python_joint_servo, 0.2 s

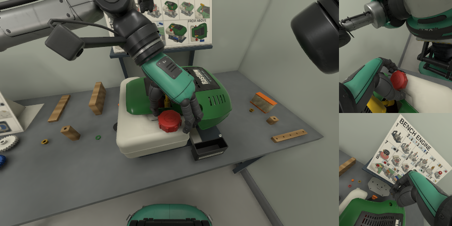R joints 122 4 -64 65 66 -98 46, 582 61 413, 1 1 -100, 98 19 2, 0, tips 15 46 118, 24 47 124, 3 44 122, -10 42 59, -22 40 53. L joints 115 39 -83 114 129 -73 -44, 352 -5 237, 1 1 -100, 48 87 1, 69, tips 15 -2 125, 24 -88 126, 6 -86 126, -10 -39 61, -21 -39 55. Torso joints 169. Base. Head 0 35. Camera 184 0 448, 66 0 -75, 0 -100 0
right.servo_j([2.126, 0.076, -1.109, 1.138, 1.158, -1.708, 0.799])
right.gripper.move(0.000)
right.move_thumb(0.015, 0.046, 0.118)
right.move_index(0.024, 0.047, 0.124)
right.move_middle(0.003, 0.044, 0.122)
right.move_ring(-0.010, 0.042, 0.059)
right.move_little(-0.022, 0.040, 0.053)
left.servo_j([1.999, 0.687, -1.442, 1.994, 2.254, -1.271, -0.767])
left.gripper.move(0.069)
left.move_thumb(0.015, -0.002, 0.125)
left.move_index(0.024, -0.088, 0.126)
left.move_middle(0.006, -0.086, 0.126)
left.move_ring(-0.010, -0.039, 0.061)
left.move_little(-0.021, -0.039, 0.055)
torso.move(0.169)
base.move(0.000, 0.000, 0.000)
head.move(0.001, 0.620)

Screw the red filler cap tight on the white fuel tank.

right.servo_j([2.125, 0.079, -1.109, 1.141, 1.158, -1.708, 0.799])
right.move_thumb(0.018, 0.064, 0.109)
right.move_index(0.020, 0.037, 0.118)
right.move_middle(0.004, 0.037, 0.117)
right.move_ring(-0.010, 0.043, 0.056)
right.move_little(-0.022, 0.041, 0.051)
left.servo_j([2.130, 0.807, -1.535, 2.179, 2.060, -1.041, -0.247])
left.gripper.move(0.067)
left.move_thumb(0.015, -0.005, 0.125)
left.move_index(0.024, -0.086, 0.126)
left.move_middle(0.006, -0.081, 0.126)
left.move_ring(-0.010, -0.040, 0.066)
left.move_little(-0.021, -0.039, 0.060)
head.move(0.002, 0.619)
